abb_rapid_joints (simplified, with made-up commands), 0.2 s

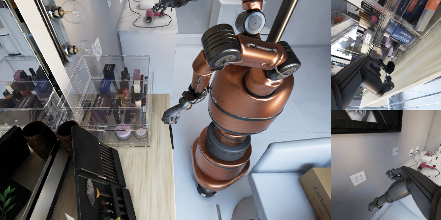R joints -3 7 -26 130 9 -25 40, 499 -356 351, 72 31 -62, 42 -91 4, 81, tips 13 -10 103, 18 89 104, 3 90 105, -11 90 102. L joints 15 54 7 132 33 -73 -37, 442 239 72, 14 30 -94, -92 -31 -24, 1, tips 14 -27 90, 19 -44 92, 5 -38 53, -9 -36 47. Torso joints 329. Camera 474 793 779, -2 -68 -74, -100 2 1
T_ROB_R: MoveAbsJ [-3.2,6.5,-26.2,129.5,8.5,-25.4,39.6], v10, fine, tool0;
T_ROB_R: g_MoveTo 80.6;
T_ROB_R: Set_thumb [12.5,-10.3,103.3];
T_ROB_R: Set_index [17.8,89.0,104.3];
T_ROB_R: Set_middle [3.3,89.6,105.3];
T_ROB_R: Set_ring [-10.6,89.9,102.2];
T_ROB_L: MoveAbsJ [14.5,54.2,7.0,132.1,33.0,-72.8,-37.4], v10, fine, tool0;
T_ROB_L: g_MoveTo 1.4;
T_ROB_L: Set_thumb [14.5,-27.0,90.2];
T_ROB_L: Set_index [18.7,-43.9,91.6];
T_ROB_L: Set_middle [5.4,-38.1,52.9];
T_ROB_L: Set_ring [-8.7,-36.0,46.7];
Set_torso [328.9];

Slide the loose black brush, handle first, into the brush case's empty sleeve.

T_ROB_R: MoveAbsJ [-3.2,6.5,-26.2,129.5,8.6,-25.3,39.5], v10, fine, tool0;
T_ROB_L: MoveAbsJ [18.8,49.1,9.3,134.6,33.2,-73.2,-31.9], v200, fine, tool0;
T_ROB_L: g_MoveTo 0.0;
T_ROB_L: Set_thumb [15.9,-34.2,87.2];
T_ROB_L: Set_index [17.0,-36.6,86.5];
T_ROB_L: Set_middle [5.4,-37.9,53.0];
T_ROB_L: Set_ring [-8.7,-36.2,47.4];
